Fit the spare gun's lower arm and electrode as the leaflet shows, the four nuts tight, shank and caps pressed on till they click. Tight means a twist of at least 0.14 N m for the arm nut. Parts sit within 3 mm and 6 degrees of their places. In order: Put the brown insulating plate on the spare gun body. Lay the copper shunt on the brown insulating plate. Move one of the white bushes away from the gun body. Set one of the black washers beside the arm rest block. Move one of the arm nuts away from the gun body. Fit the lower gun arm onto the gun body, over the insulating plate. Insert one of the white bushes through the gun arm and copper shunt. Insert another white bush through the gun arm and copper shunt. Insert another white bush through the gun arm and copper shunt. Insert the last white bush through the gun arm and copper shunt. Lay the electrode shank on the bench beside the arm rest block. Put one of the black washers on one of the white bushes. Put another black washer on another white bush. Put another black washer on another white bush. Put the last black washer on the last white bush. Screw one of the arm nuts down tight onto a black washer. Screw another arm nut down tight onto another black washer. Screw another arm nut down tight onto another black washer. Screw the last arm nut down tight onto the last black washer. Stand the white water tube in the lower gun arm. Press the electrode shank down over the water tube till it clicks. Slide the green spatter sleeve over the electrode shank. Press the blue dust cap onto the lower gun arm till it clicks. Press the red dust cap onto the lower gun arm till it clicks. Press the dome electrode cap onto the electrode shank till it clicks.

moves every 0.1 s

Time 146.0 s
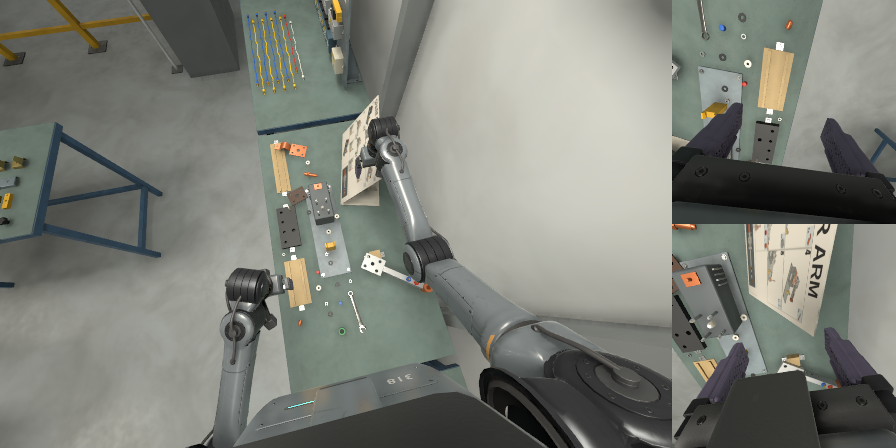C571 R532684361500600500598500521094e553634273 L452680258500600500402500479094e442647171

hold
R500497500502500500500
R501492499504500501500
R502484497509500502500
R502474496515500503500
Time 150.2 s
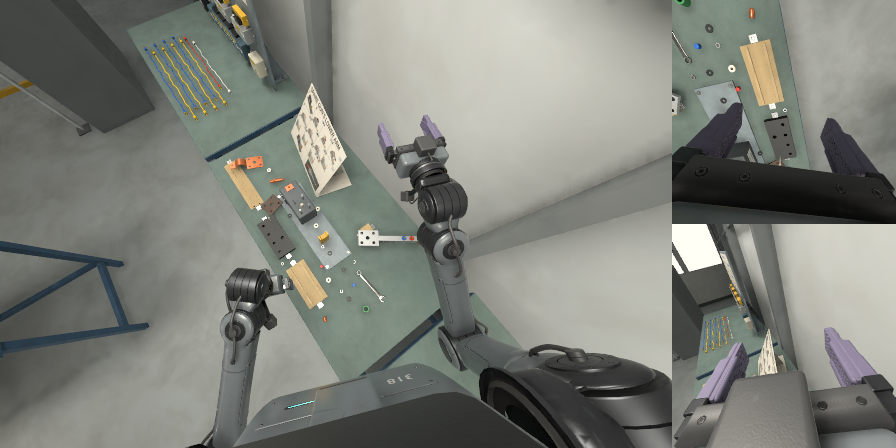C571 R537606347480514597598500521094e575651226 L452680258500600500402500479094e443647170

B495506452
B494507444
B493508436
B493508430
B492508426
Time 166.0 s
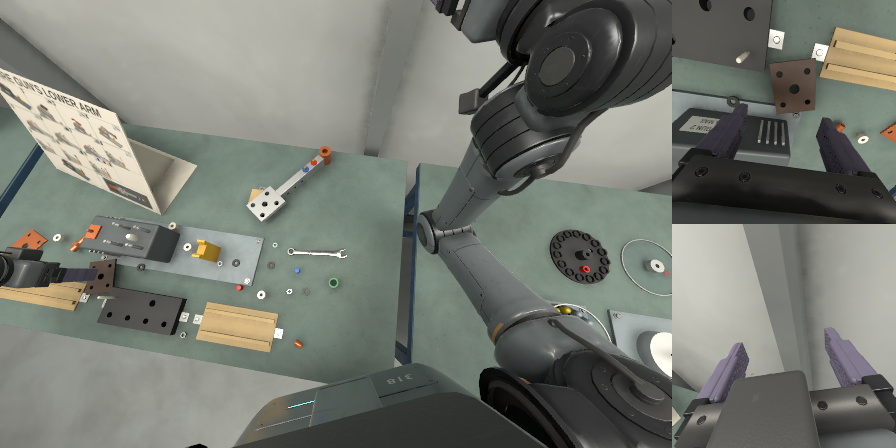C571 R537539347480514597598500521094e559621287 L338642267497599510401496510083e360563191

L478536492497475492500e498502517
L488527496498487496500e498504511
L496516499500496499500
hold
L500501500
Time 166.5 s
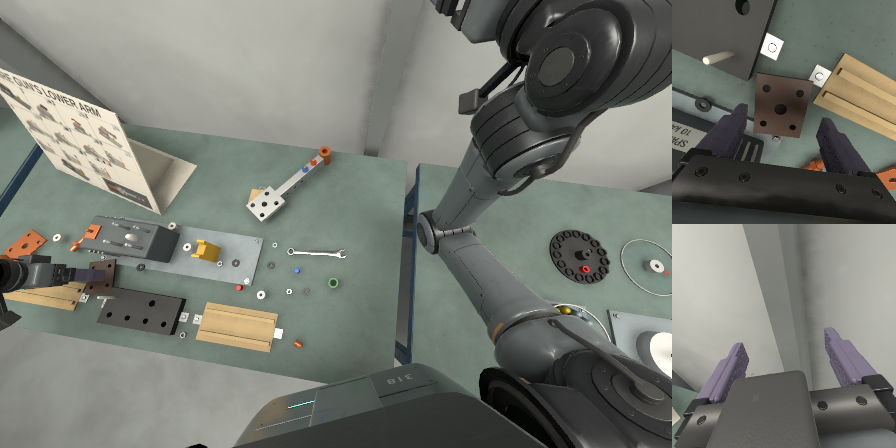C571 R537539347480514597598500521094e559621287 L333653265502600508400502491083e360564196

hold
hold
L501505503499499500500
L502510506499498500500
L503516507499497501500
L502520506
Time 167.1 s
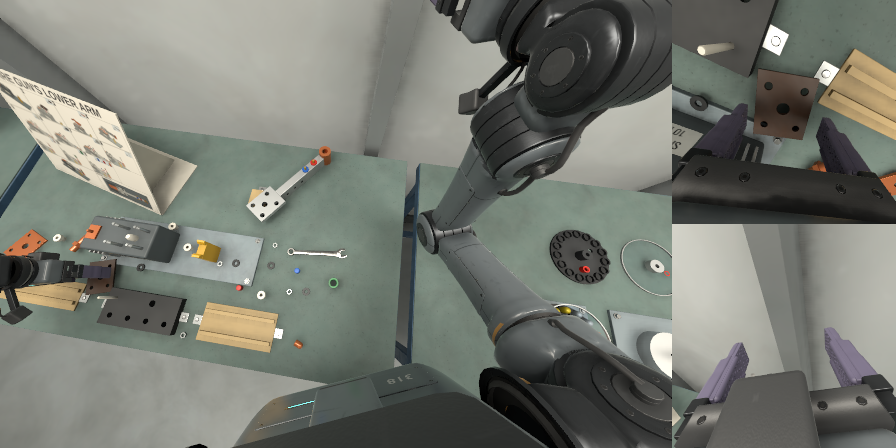C571 R537539347480514597598500521094e559621287 L334657267501600506401501488083e360564199

L501518503500499500500e500505508
L500511501e500506503
L499505500
L500501500500500500500
hold
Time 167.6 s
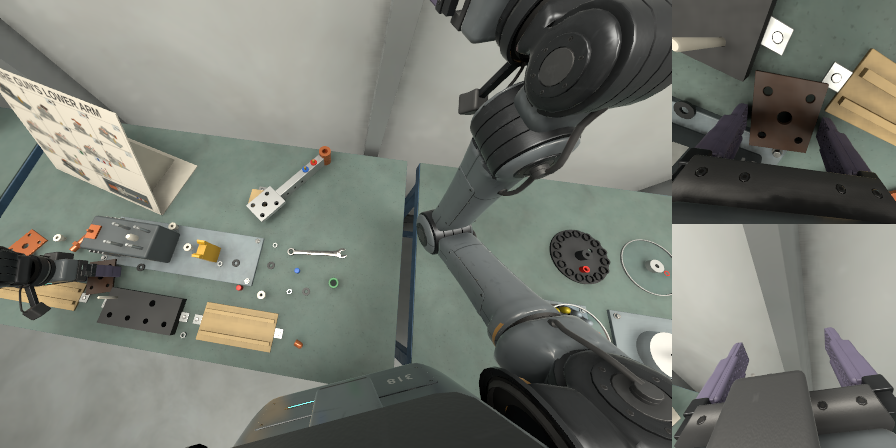C571 R537539347480514597598500521094e559621287 L334663268501600506401502487083e360565201

L500500501500500500460
L500500500500500500460
L500500500500500500460
hold
L500500500500500500460
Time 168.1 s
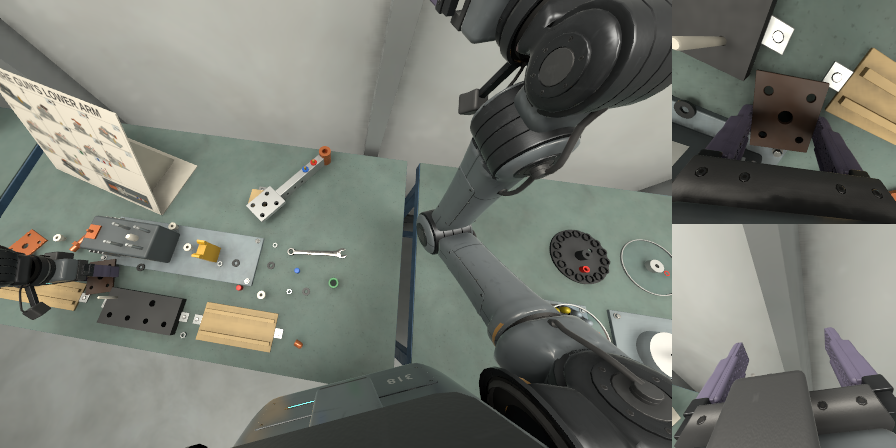C571 R537539347480514597598500521094e559621287 L334663268501600506401501487071e360565201

L500500500500500500490
L500500500500500500490
L500500500500500500490
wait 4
L500494500
L500486500
L500473500
L500461501500501500500
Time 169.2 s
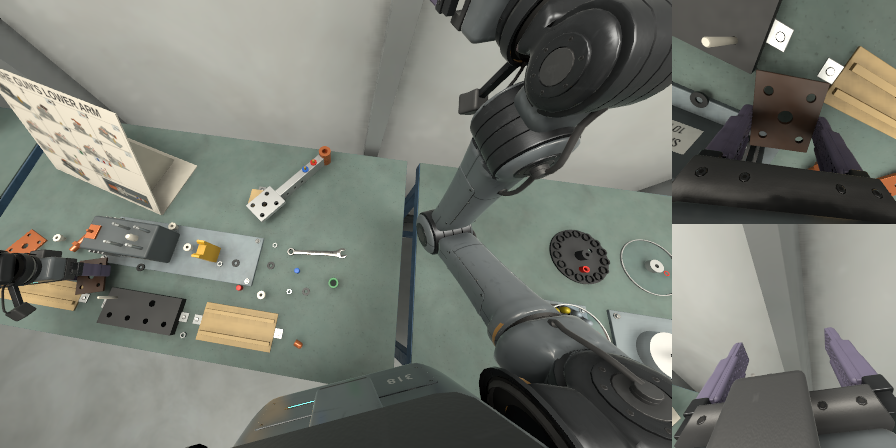C571 R537539347480514597598500521094e558621287 L334654268501600506401501488071e360565199

L502453503499504500500
L506452506499508500500
L510459511499513500500e502481507
L512469513499516500500e503473512
L513472514499517500500e504472513
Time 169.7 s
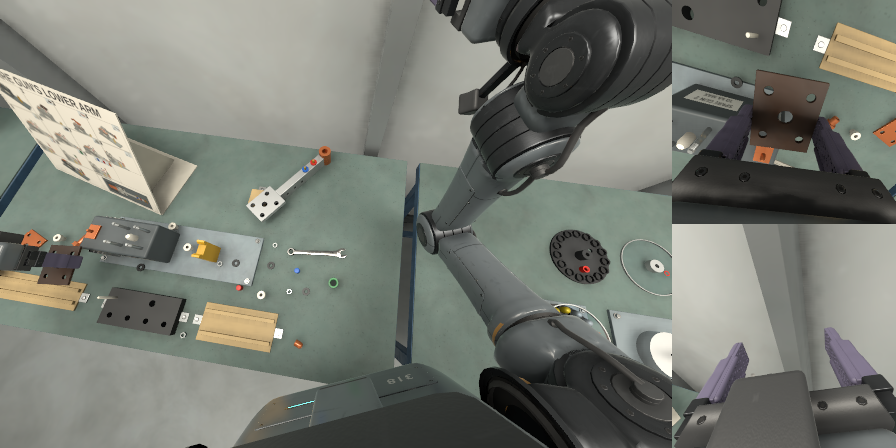C571 R537539347480514597598500521094e559621287 L339632273501600505400501509071e360556201

L518473518499525500500e506472518
L525473526499535500500
L529477531499541501500
L531484533499543501500
L531490533499543501500
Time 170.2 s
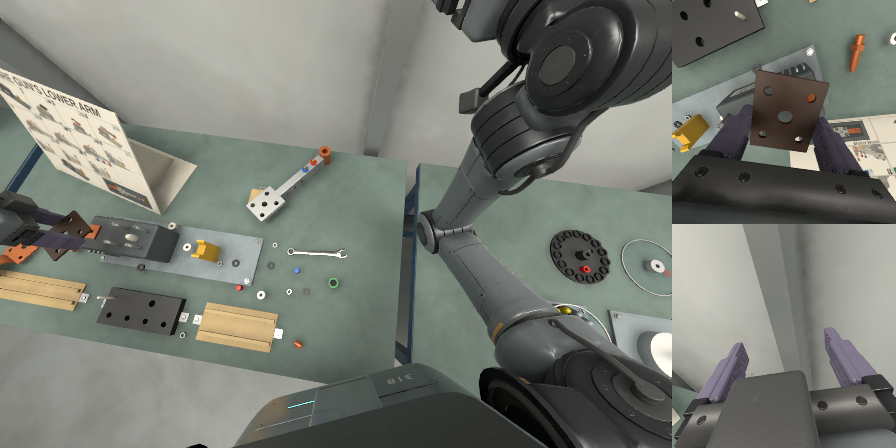C571 R537539347480514597598500521094e559621287 L353620288502600501430501572071e365543215

L530494533499543501500e516480534
L530499533500543501500
L530502533500542501500
L527507529500538501500
L523509525501533501500
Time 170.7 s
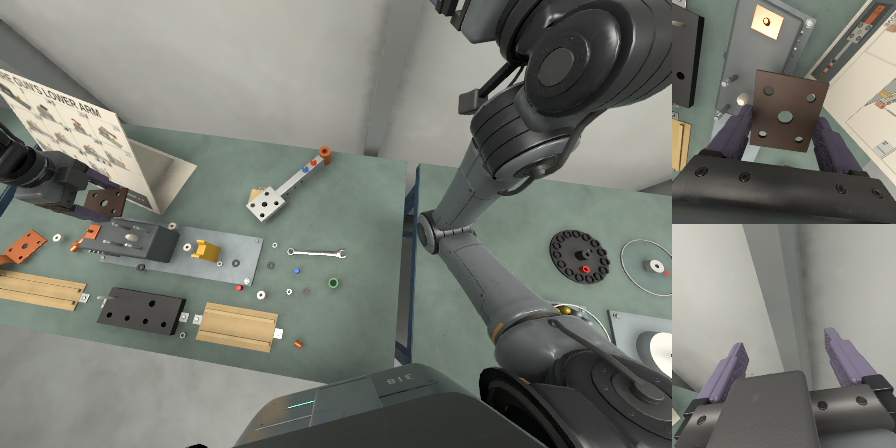C571 R537539347480514597598500520094e559621287 L369622305500600499500501600071e374536233

L515510517501522501500
L507510508501511501500
L502507502
hold
hold
hold
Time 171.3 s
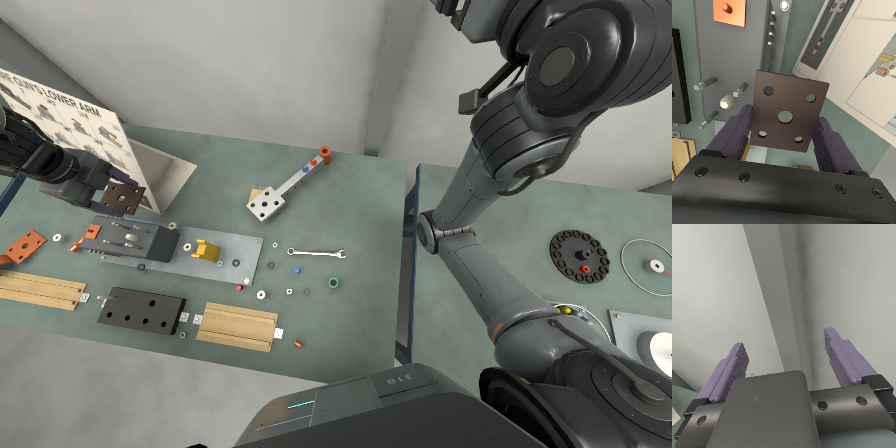C571 R537539347480514597598500521094e559621287 L372625309499600500516500599071e376537237

L500499493
L501499484
L501499474500500499500
L502500468
L501502466
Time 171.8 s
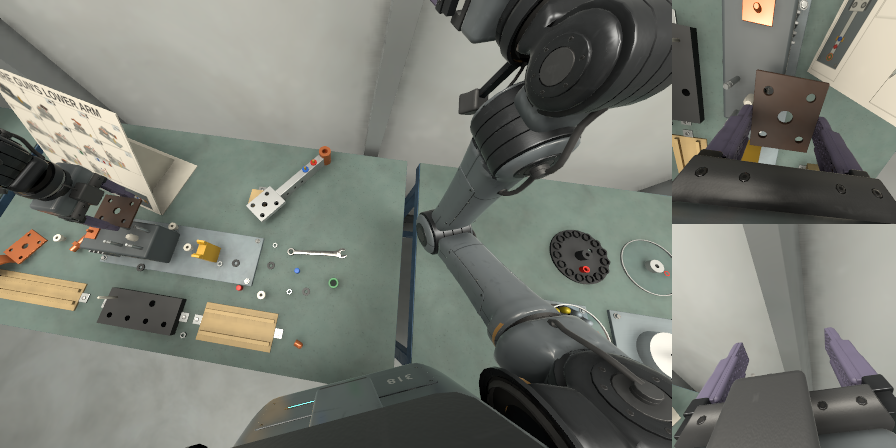C571 R537539347480514597598500521094e558621287 L373625299500600501516499599071e371538227

L502503469
L502505477
L501506487
L500504495
hold
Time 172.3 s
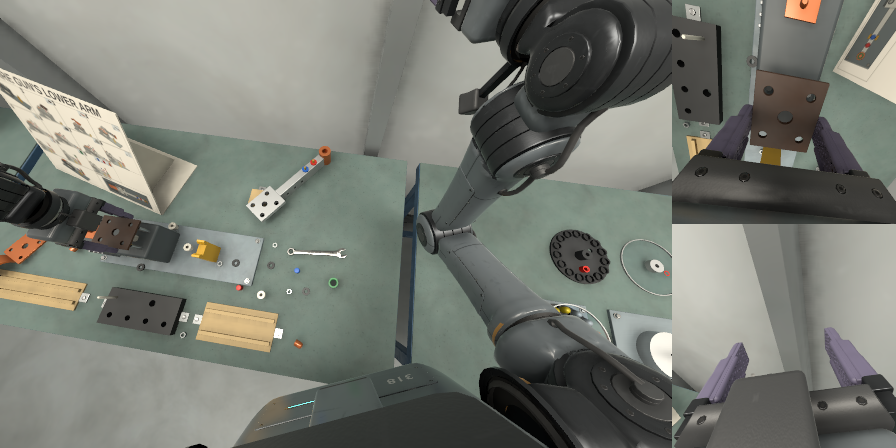C571 R537539347480514597598500521094e558621287 L373627288500600500516500599071e366541217

hold
hold
L500501500
L500502499
L500503499
L500504500
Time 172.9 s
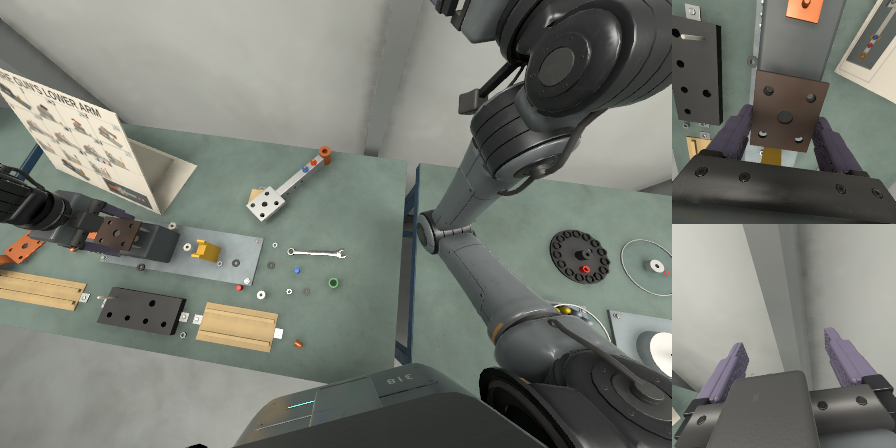C571 R537539347480514597598500521094e559621287 L373628288500600500516500599071e366542217

L500505500
L500506500
L500506500
L500505500
L499505500
